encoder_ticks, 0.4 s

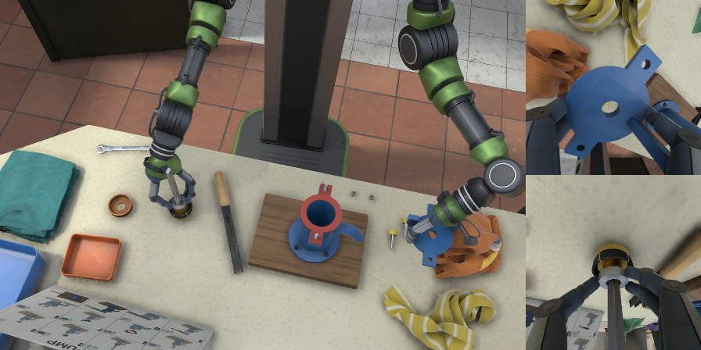R joints 7 -6 82 -20 -31 -113, 529 -245 58, 36 30 -88, -64 77 0, 33, tips 0 -27 144, 12 23 146, -12 23 146. L joints 31 15 76 52 -91 89, 551 370 160, 12 -17 -98, 48 -85 20, 66, tips 0 43 143, 12 -41 145, -12 -39 145. Torso joints 831. Camera 1038 63 1277, -45 -8 -89, -18 98 1
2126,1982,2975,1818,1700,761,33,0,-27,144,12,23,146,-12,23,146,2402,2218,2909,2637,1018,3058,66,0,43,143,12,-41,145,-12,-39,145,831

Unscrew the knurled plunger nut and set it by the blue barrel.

2033,1983,2977,1552,1523,1193,41,0,-30,144,12,27,146,-12,27,146,2402,2217,2913,2637,1016,3060,51,0,14,136,12,-21,143,-12,-23,143,831
